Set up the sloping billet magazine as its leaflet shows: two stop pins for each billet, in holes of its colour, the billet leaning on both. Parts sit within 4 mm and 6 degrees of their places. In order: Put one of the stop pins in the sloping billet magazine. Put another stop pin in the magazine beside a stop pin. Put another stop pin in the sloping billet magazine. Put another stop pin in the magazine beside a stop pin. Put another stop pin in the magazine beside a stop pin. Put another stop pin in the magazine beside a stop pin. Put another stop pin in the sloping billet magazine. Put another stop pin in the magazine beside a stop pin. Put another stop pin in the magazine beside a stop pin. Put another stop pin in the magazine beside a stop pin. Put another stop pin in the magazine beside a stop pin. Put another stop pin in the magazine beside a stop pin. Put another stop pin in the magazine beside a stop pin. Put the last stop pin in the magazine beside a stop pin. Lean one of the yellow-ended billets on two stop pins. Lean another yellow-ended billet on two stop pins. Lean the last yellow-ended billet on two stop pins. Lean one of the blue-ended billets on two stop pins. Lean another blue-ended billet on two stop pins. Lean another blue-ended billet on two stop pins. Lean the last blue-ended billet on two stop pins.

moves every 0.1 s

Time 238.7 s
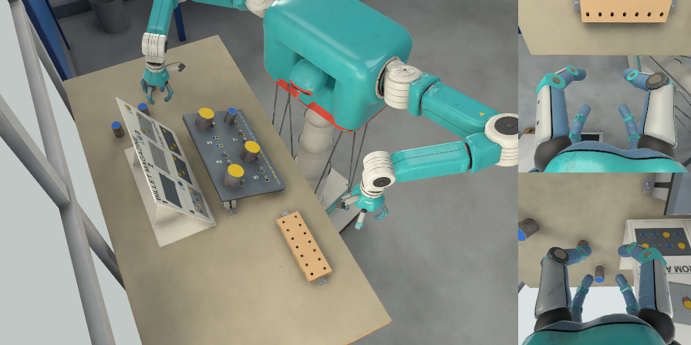C557 R409787518486599493465488407054t500466623i534500623m500533623r466500623e430728593 L572771396500600500406500535070t500542623i542500623m500458623r458500623e642698404

R449517494
R449517491500500499500
R450516487
R451516482500499500500
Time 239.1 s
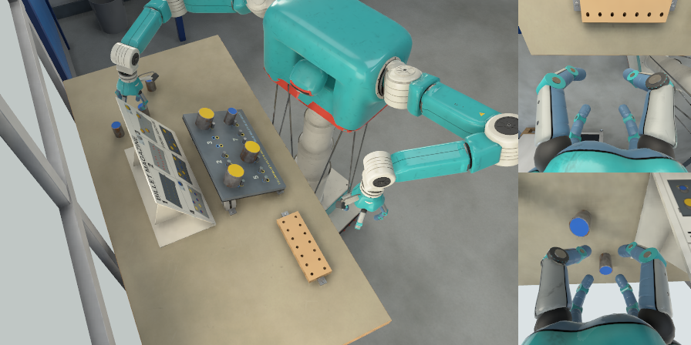C557 R386795513488599492465489407054t500466623i534500623m500533623r466500623e428735583 L572771395500600500406500535070t500542623i542500623m500458623r458500623e642698404

R457515480500499500500
R466514481
R477512485
R488509491
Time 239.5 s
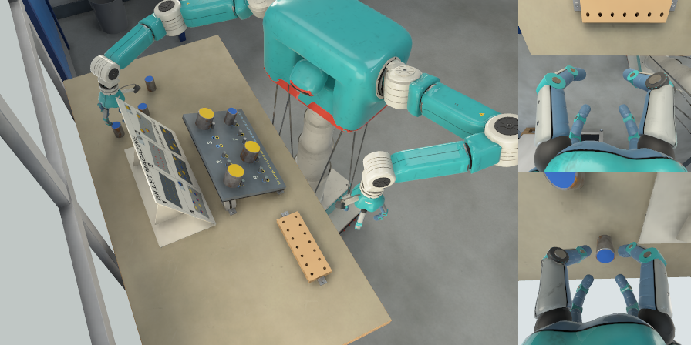C557 R372801506489599493466489407054t500466623i534500623m500533623r466500623e427740565 L572771395500600500406500535070t500542623i542500623m500458623r458500623e642698404

R495505495
R498502497
hold
hold
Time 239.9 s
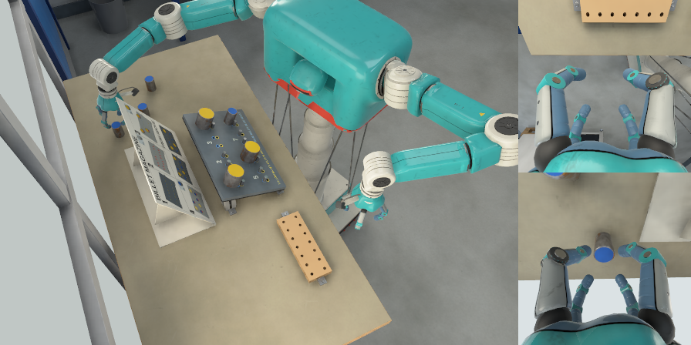C557 R371803505488599493466489407054t500466623i534500623m500533623r466500623e427741561 L572771395500600500406500535070t500542623i542500623m500458623r458500623e642698404

hold
R500506501
R500513500
R501517500
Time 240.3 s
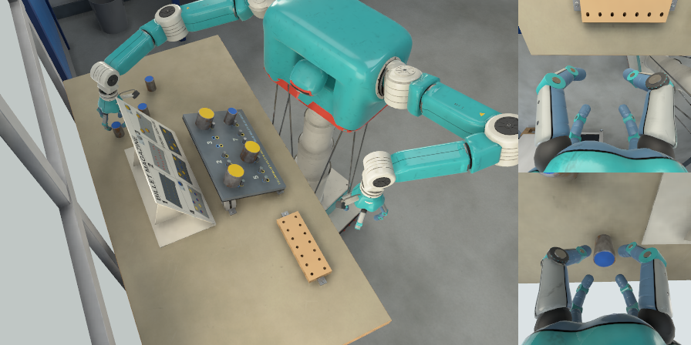C557 R371807505488599493466489407054t500466623i534500623m500533623r466500623e428742561 L572771395500600500406500535070t500542623i542500623m500458623r458500623e642698404

R501516500t500504500i497500500m500496500r503500500
R501515501t500512500i489500500m500488500r511500500
R501512500t500512500i489500500m500488500
R500507500t500510500i489500500m500489500r511500500
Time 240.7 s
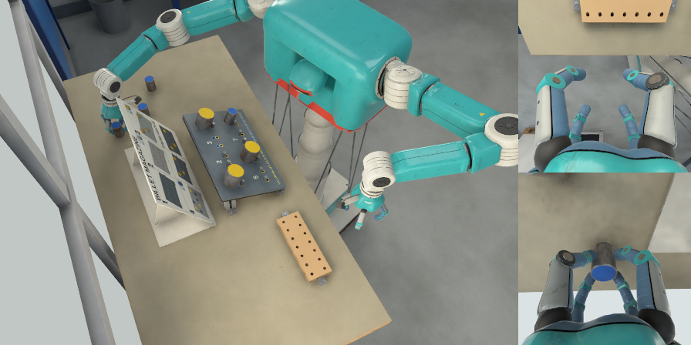C557 R371813505488599493466489407034t500477623i525500623m500524623r475500623e429746559 L572771395500600500406500535070t500542623i542500623m500458623r458500623e642698404

R500501501t500503500i495500500m500495500r505500500
Rt500499499i498500500m500500499r499500500
Rt500514494i484500492m500481491r517500492
Rt500525486i470500481m500467479r532500481
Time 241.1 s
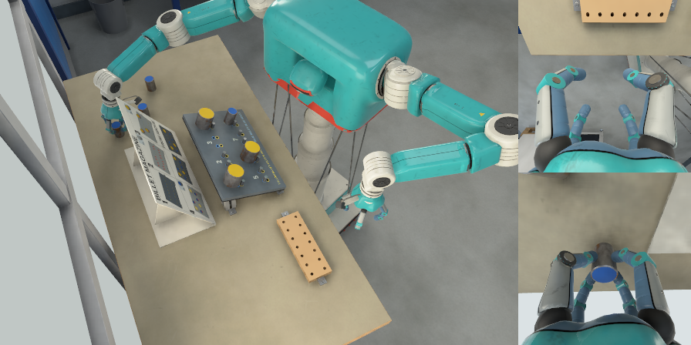C557 R371814505488599493466489407031t500478623i521500622m500522623r477500623e429746559 L572771395500600500406500535070t500542623i542500623m500458623r458500623e642698404

Rt500530481i463500472m500460470r539500472
R500497500i464500474m500461471r537500473
R501492500500500500500t500528483i465500475m500462472r537500474
R502486501
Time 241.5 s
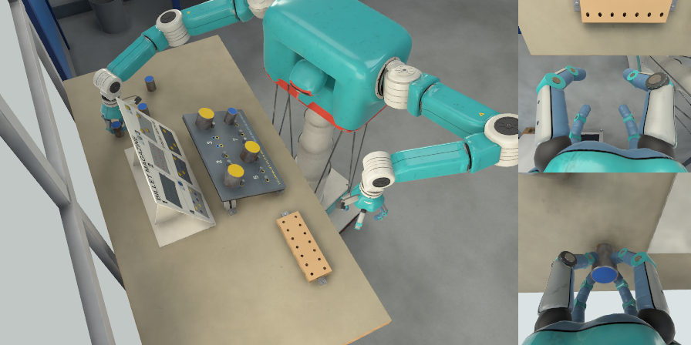C557 R371813505488599493466489407029t500479622i520500622m500522623r478500622e429746559 L572771395500600500406500535070t500542623i542500623m500458623r458500623e642698404

R506480504t500527483
R513475509499500501500
R524472515497500502500
R534470519496500502500
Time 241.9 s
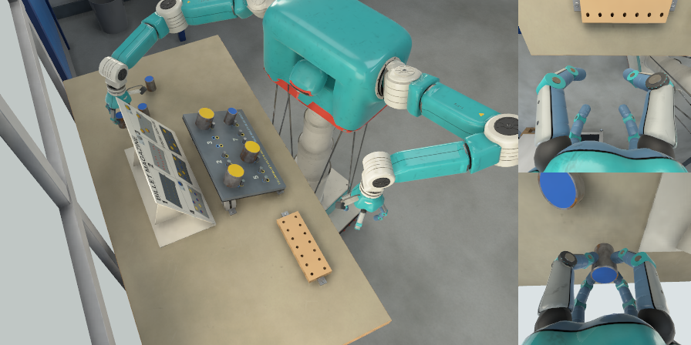C557 R379803510486599490466486407029t500479622i520500622m500522623r478500622e427742571 L572771395500600500406500535070t500542623i542500623m500458623r458500623e642698404

R542470518496500502500e504481550
R546470515496500503500e506479544
R549472510496500503500e507478536
R550474505496500503500
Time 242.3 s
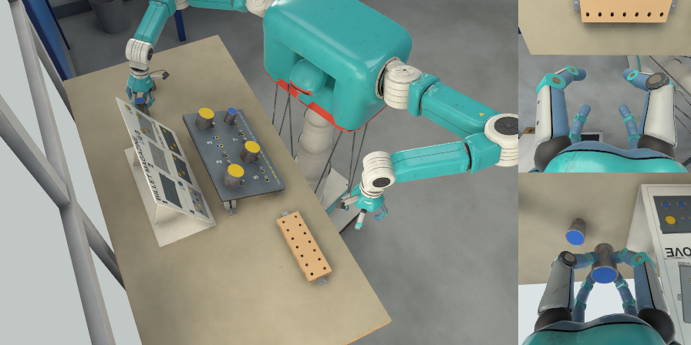C557 R399791515481597484467479408029t500479622i520500622m500522623r478500622e430733591 L572771395500600500406500535070t500542623i542500623m500458623r458500623e642698404

R550475496496500503500
R550477487496501503500
R548479479496501504500
R545482473497500504500
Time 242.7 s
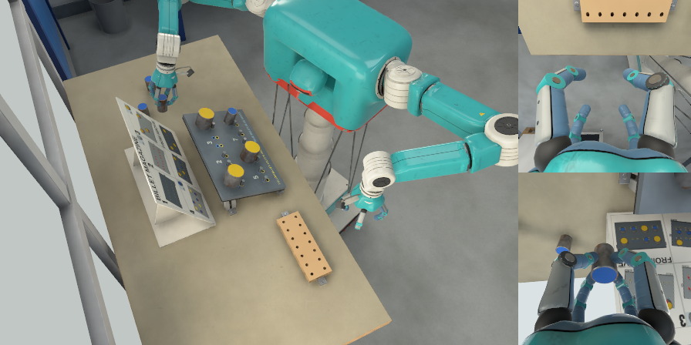C557 R420782509476595479468472410029t500479622i520500622m500522623r478500622e430730593 L572771395500600500406500535070t500542623i542500623m500458623r458500623e642698404

R543485468498500504500
R541487464498500504500
R540489462498500505500
R539491461499500505500
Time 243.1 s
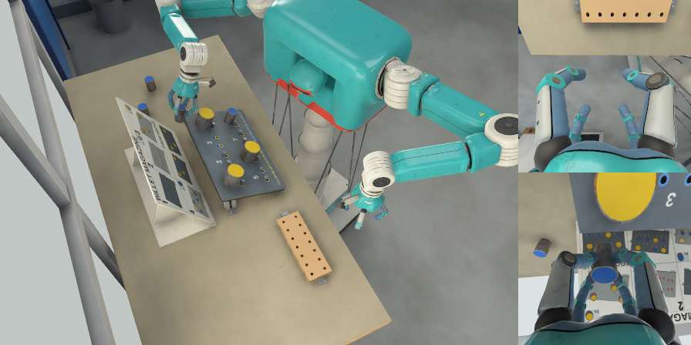C557 R438778493469592477470467411029t500479622i520500622m500522623r478500622e427736575 L572771395500600500406500535070t500542623i542500623m500458623r458500623e642698404

R539493461500500504500
R539495460500500504500
R540496460500500504500e509493436
R540497462500500504500e512476438
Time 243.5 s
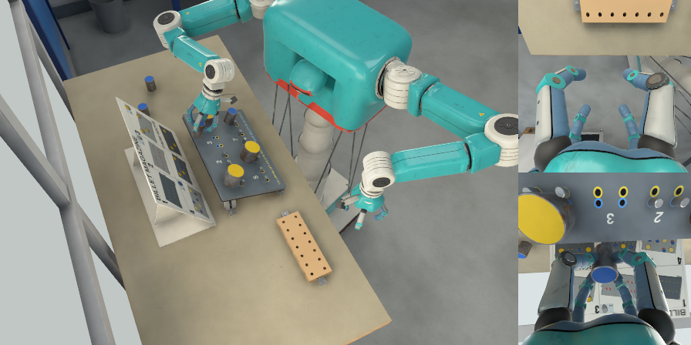C557 R455777475463590477471466411029t500479622i520500622m500522623r478500622e429738547 L572771395500600500406500535070t500542623i542500623m500458623r458500623e642699404

R541499464501500504500e516472441
R540501468501500503500e522477445
R534503474501500503500e522484456
R526504482i466500476m499462472e520494468
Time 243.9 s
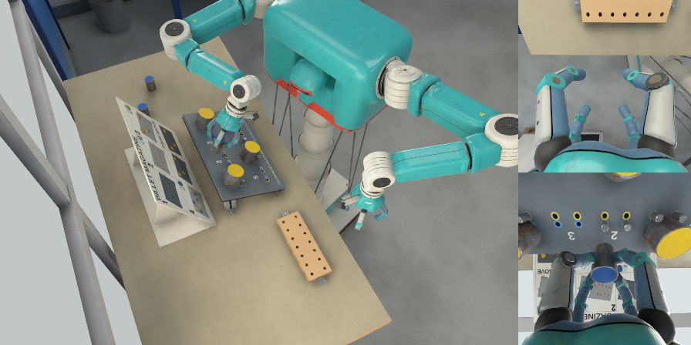C557 R470779462459589479473466410029t500479622i520500622m500522623r478500622e438728523 L572771395500600500406500535070t500542623i542500623m500458623r458500623e642698404

R517503490e512499482
R509503495
R504501498
R502499499
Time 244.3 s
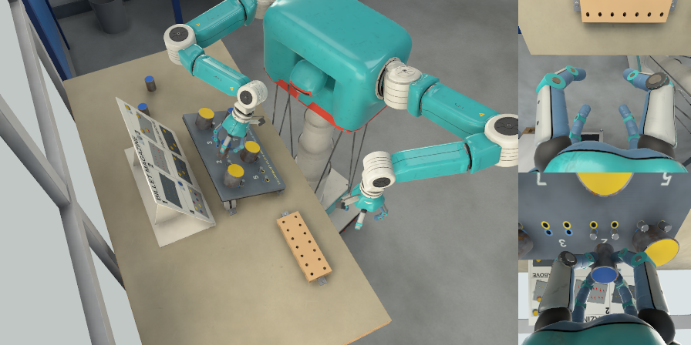C557 R474781459459589479473466410029t500479622i520500622m500522623r478500622e441729518 L572771395500600500406500535070t500542623i542500623m500458623r458500623e642699404

R501498500500500501500
R501498501 L501499501
hold
hold
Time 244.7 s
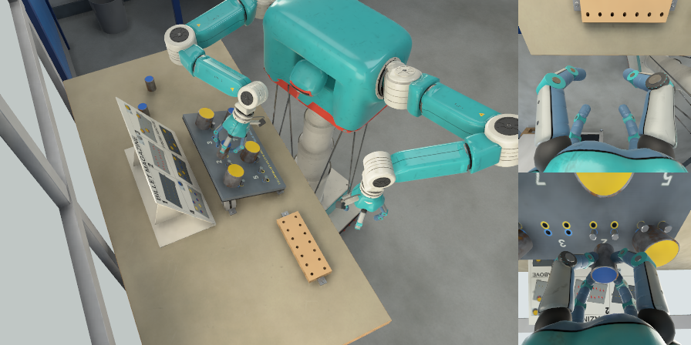C557 R474781459458588479473466410029t500479622i520500622m500522623r478500622e442729518 L572771395500600500406500535070t500542623i542500623m500458623r458500623e642699404

R500504500
R498510500
R497511499
R498509499
